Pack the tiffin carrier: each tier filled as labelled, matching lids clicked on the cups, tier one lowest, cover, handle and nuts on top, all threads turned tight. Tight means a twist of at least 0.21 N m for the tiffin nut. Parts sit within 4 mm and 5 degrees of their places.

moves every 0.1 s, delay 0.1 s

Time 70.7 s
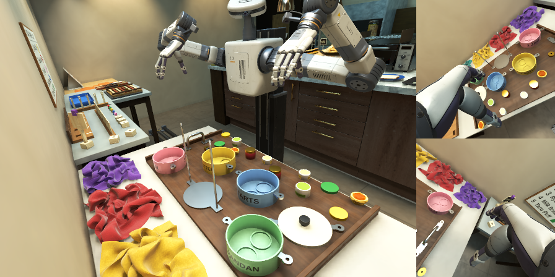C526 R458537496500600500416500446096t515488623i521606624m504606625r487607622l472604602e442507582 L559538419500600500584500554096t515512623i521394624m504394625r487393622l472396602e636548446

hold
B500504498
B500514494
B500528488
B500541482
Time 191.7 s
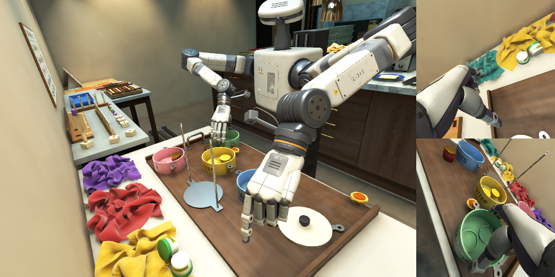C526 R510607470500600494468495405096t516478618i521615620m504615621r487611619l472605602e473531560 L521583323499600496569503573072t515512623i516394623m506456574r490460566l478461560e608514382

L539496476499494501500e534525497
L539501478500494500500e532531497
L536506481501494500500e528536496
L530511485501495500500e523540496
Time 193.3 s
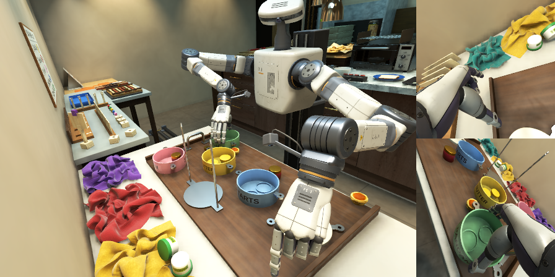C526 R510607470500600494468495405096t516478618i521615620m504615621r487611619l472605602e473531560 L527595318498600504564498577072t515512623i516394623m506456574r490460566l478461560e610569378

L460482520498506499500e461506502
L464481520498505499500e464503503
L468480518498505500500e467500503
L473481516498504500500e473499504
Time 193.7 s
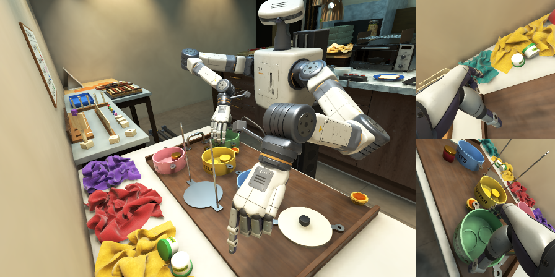C526 R510607470500600494468495405096t516478618i521615620m504615621r487611619l472605602e473531560 L511589325500600503569498572072t515512623i516394623m506456574r490460566l478461560e594573379

L479484513498503500500e478498503
L485488510499502500500
L490492507499502500500
L495495503
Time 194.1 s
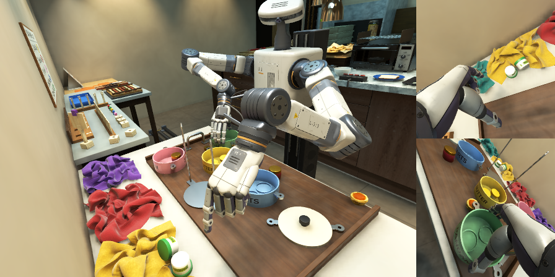C526 R510607470500600494468495405096t516478618i521615620m504615621r487611619l472605602e473531560 L502582331500600500573500569072t515512623i516394623m506456574r490460566l478461560e585573380

hold
hold
L500501500
hold
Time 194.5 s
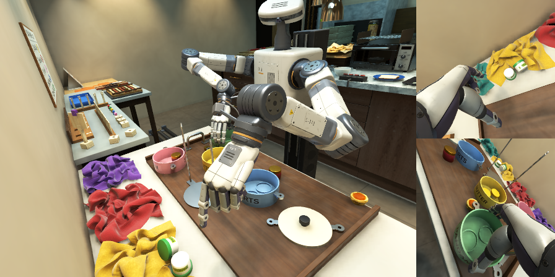C526 R510607470500600494468495405096t516478618i521615620m504615621r487611619l472605602e473531560 L501581331500600500573500568072t515512623i516394623m506456574r490460566l478461560e584572380

hold
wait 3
Rt498507502i499490503m500495501r500496502 L496503499t500492501i500516502
Rt500501501i500498501m500499500r500499500 L491507498t500488501i500519502
Rt500498499i500502499m500502499r500501499l500501499 L483513498t500487501i500517501
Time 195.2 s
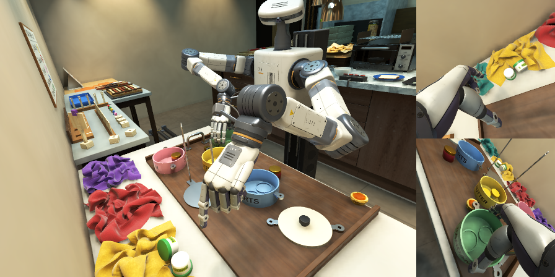C526 R510607470500600494468495405096t516478618i521615619m504615621r487611619l472605602e473531560 L501581331500600500573500568069t515511623i515397624m506456574r490460566l478461560e583572380

Rt500497498i500503498m500503498r500503497l500504497 L478516497t500487500i500513500
Rt501495496i500507494m500506495r500509494l500509493 L474520496t500487500i500506500
R500498500t501490491i499511490m500510491r501515489l500512490 L472521495500499500500t500492500i500502500
R500489500t498492492i499508493m500508493r501512492l499511491 L471522496t500494500i500507500m500500499r500500499l501500499
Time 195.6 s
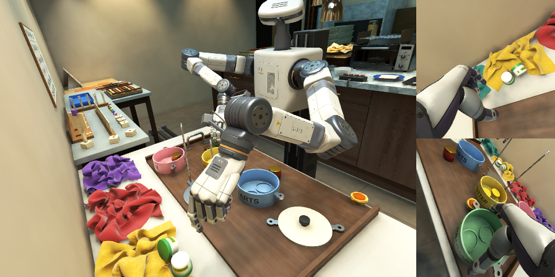C526 R510607470500600495468495405096t516474616i522618617m504618619r487615616l472609599e473531560 L493587330500600500573500568042t515494624i516417625m506456574r490460566l478461560e577573382

R499477500t498497497i500503497m500504497r500506496l499508493 L470522496t500496500i500502500m501500500l501500500
R496463501i500499501 L471523496t500495500i500506500m500500499l501500499
R492456502t500502502l500502498e511465517 L473523496t501486499i501512499m500500497r500500497l500500498
R491457502t500501501e512467517 L478524497t500499500i500499500m500500501r500500501l500500501
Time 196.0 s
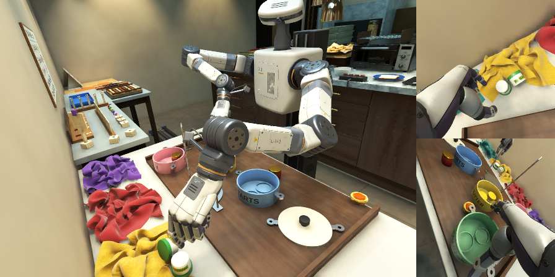C526 R509600470500600495468495405096t515467610i521626611m504626613r487626609l471620589e474525562 L482596328500600501573499568034t515487624i516421625m506456574r490460566l479461560e566573385

R493467501e510475513 L483523498i499495500m500500501r500500501l500500501
R496482501 L488518499
R499493500 L492513499
R500499500 L496507500
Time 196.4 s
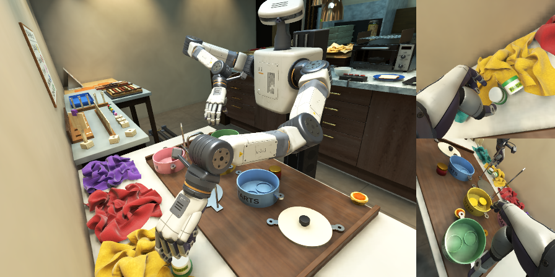C526 R506586471500600494468495405096t515468611i521625611m504625613r487626609l471621588e478515568 L474604327500600500573500568032t515485624i515420625m506456574r490460566l479461560e558572389

L499503500
L500501500
hold
hold
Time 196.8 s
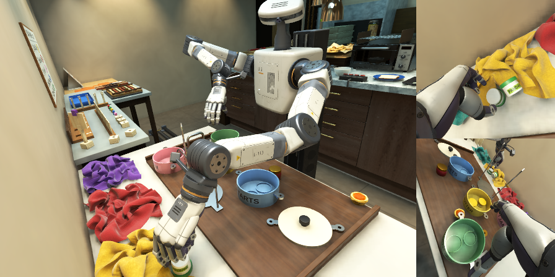C526 R506586471500600495468495405096t515468611i521625611m504625613r487626609l471621588e478515568 L473606327500600500573500568033t515486624i515420625m506456574r490460566l479461560e558572390

Rt500501501i500499501m500499500
Rt500504504i498495505m500485503r500492504l500499502
Rt502510508i496488509m500444497r500459507l501480514
Rt502515510i495483511m501428477r501422483l505440513
Rt502515508i496485508m502439463r502426460l508422485
Rr500456452l507439461
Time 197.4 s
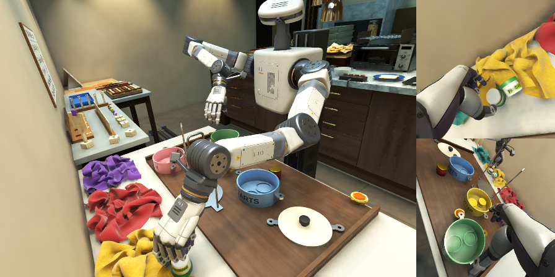C526 R506586471500600495468495405096t516477618i517615619m504574611r490584615l472599603e478515568 L473606327500600500573500568033t515486624i515420625m506456574r490460566l479461560e558572390

Rt498506502r500488470l503474460
Rm501498493r501498492l501497478
Rm500498494r501500498l500500493
Rr500500498l500501497 L500505500i500501500
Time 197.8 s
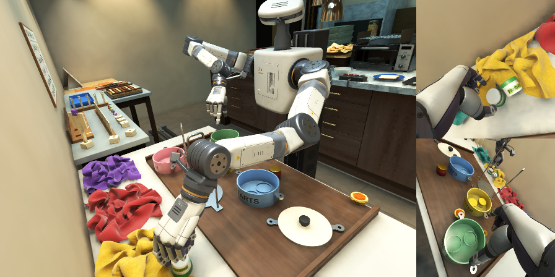C526 R506586471500600495468495405073t516488623i515606624m506545579r490541569l478538563e478515568 L473606327500600500573500568033t515486624i515420625m506456574r490460566l479461560e558572390

Rl501500498 L500513500
Rr500500498 L500520500
L500521500t500499500
L500516500
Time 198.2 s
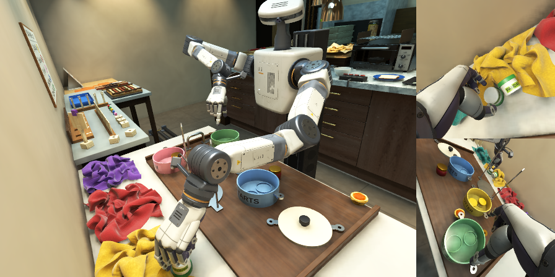C526 R506586471500600495468495405072t515488623i515606624m506543574r490541567l479539559e478515568 L473610327500600500573500568033t515486624i515420625m506456574r490460566l479461560e558574390

hold
L500502500
hold
hold
Lt500490500i500510500
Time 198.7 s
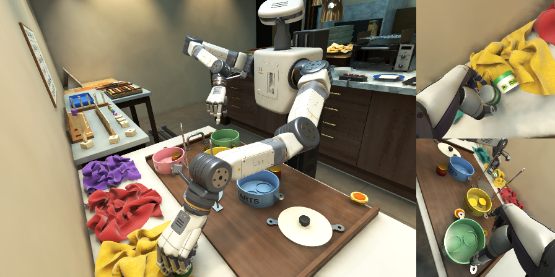C526 R506586471500600495468495405072t515488623i515606624m506543574r490540567l479539559e478515568 L473615327500600500573500568032t515486624i515420625m506456574r490460566l479461560e558575391

Lt500496500i501504500m500500499r500500499l500500499
Lt500497500i500504500m500500501r500500501l501500500
Li500501500r500500501
Lt500496499i500506499m500500499r500500499l500500499
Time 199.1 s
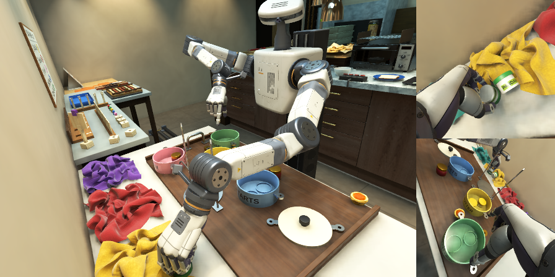C526 R506586471500600495468495405072t515488623i515606624m506543574r490540567l479539559e478515568 L473615327500600500573500568025t515481624i515425625m506456574r490460566l479461559e558575391

Lt500493499i501508499m500500497r500500497l500500497
L500496500
L500489500t500493499m500500497r500500497l501500497
L502482500m500500497r500500497
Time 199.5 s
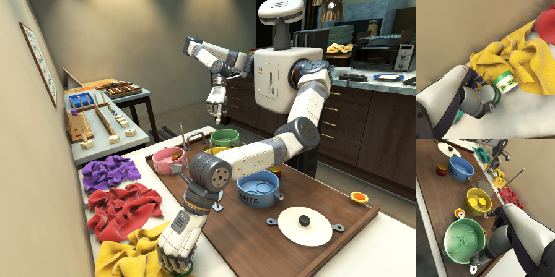C526 R506586471500600495468495405072t515488623i515606624m506543574r490540567l479539559e478515568 L473614327500600500573500568023t515480624i516427625m506456572r490460564l479461557e558575391

L506478500t501493499m500500497l501499498
L513477499m500500497r500500497l500500498
L522476498
L525478498i500507499m500500497r500499497l500499498
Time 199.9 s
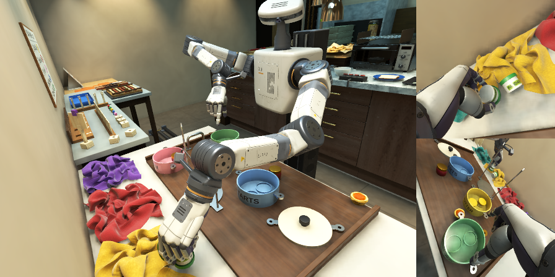C526 R506586471500600495468495405072t515488623i515606624m506543574r490540567l479539559e478515568 L477605326500600500573500569023t515480624i515427625m506456568r490460560l479460555e560574389

L522482499
L513489500
Lm500499498r499499499l500499499
hold
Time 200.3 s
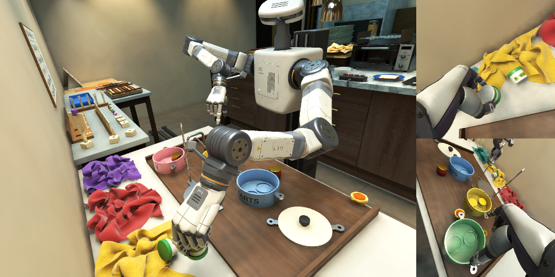C526 R507586471500600495468495405072t515488623i515606624m506543574r490540567l479539559e478515568 L484599326500600500573500569023t515480624i515427625m506456566r490459558l479459553e568575385

hold
L500500500
Rt500510502i500494502 L502499500500501500500
R498499500499503496500t500517502i500488502 L512497500
R497498500497508490500t500516501 L524494500
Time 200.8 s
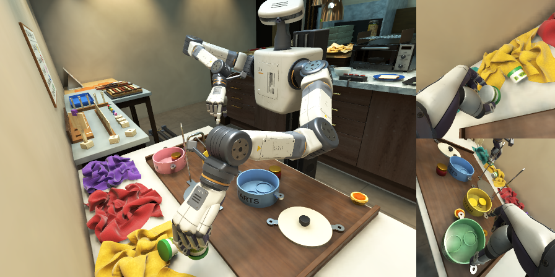C526 R506586471500600495468495405070t515489623i515605624m506543574r490540567l479539559e478515568 L484599326500600500573500568023t515480624i515427625m506455564r490459558l478459552e568575385

R495497499495513484500t500511500i500489500 L538491502
R494497499495516480500t500503499i500490499 L547488506501500500500e549505487
R492497500494517478500t500503500i500499500 L550487511505500501500e554501488
R492497500494518477500t500509500i500495500m500500498r500500498l500500499 L550487517509499503500e554500491
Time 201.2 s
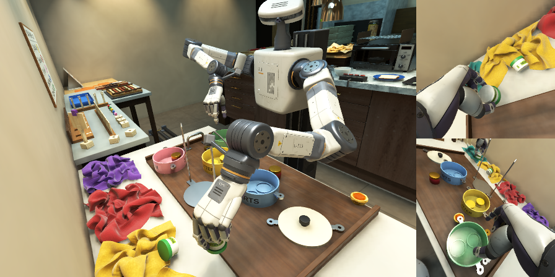C526 R505585470517598489454498411045t515506624i515589626m506543574r490540567l479539559e477519572 L497596328500600500573500568023t515480624i515427625m506455564r490459558l478459552e582578382

R492497500494518477500t500504500i500497500m501500500r500500499l500500501 L547488524514499505500e552498494
R493497499494518476500t500506500i500491500m500500498r500500498l500500499 L545488529518499505500e551496497
R493497500494519476500t500497500i500499500m500500501r500500501l500500501 L543488534520500506500e550496500
R494497500494519476500 L540488538519500506500e547499504
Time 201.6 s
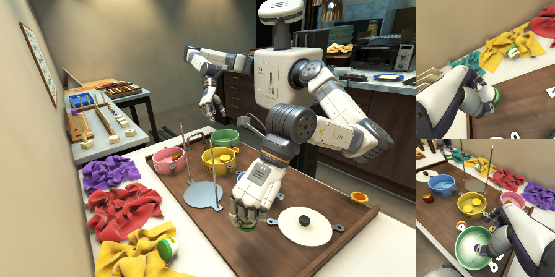C526 R503583469542587475435510425037t515512624i515584625m506543573r490540565l479539559e475526579 L515592337494599515573494568023t515480624i515427625m506455564r490459558l478459552e603577380

R494498500494518477500t500496500r500500501 L534488542519499506500
R494498500494518477500 L528489545519499506500
R494499500494518477500 L520490548521499506500
R495498500494518476500e502514514 L514492551523499507500
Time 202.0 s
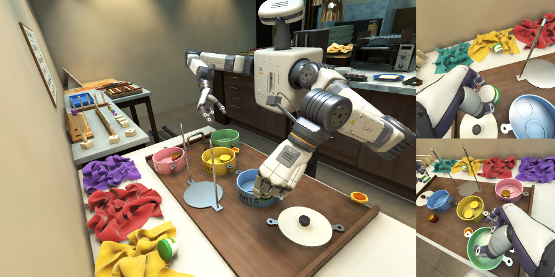C526 R502582468559568456424528441041t515509625i515585626m506543574r490540566l479539560e475533585 L527587354485591538573485566023t515480624i515427625m506455564r490459558l478459552e619579383

R496498500494518477500 L506492552523499507500
R496498501494518477500 L500494553522500507500
R496499500494518477500 L496494553521500507500
R496499500494519476500 L494495554521499507500
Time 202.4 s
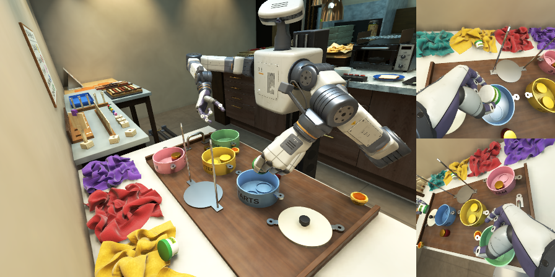C526 R500580468563544437424548457041t515508624i515585626m506543574r490540566l479539560e476539590 L530583375476575561575474561023t515480624i515427625m506455564r490459558l478459552e621590388

R497499500494518477500 L492494553520499506500
R497498500494518477500 L491495554520499506500
R497498499494518477500 L489496553520500507500
R498498499494518478500 L488497551519500507500t499494499r500499499
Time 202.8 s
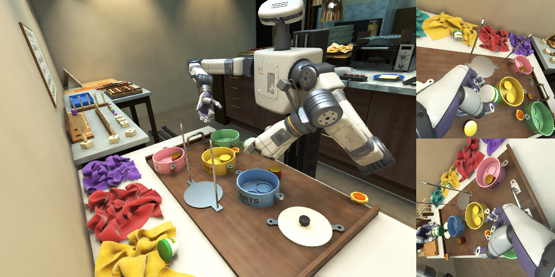C526 R498578467556520419434569471041t515508624i515585626m506543574r490540566l479539560e477546594 L526580397469554578577466554023t515480624i515427625m506455564r490459558l478459552e618601396

R499499499495515482500 L486497548517500506500
R499499500496511486500e503523503 L485498547514499504500
R499499500498506492500 L483498546512499504500
R499500500 L482499545511499504500e486520522
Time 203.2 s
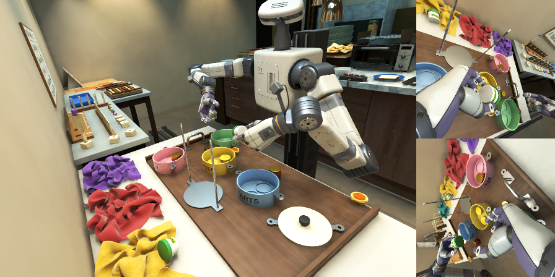C526 R497577466541502409448583478041t515508624i515585626m506543574r490540566l479539560e477555596 L520578417464532588579461546023t514480624i515427625m506455564r490458557l478459552e615611404

L480500544512500504500
L480500544512500504500
L479500544512500504500
L480500543512499504500
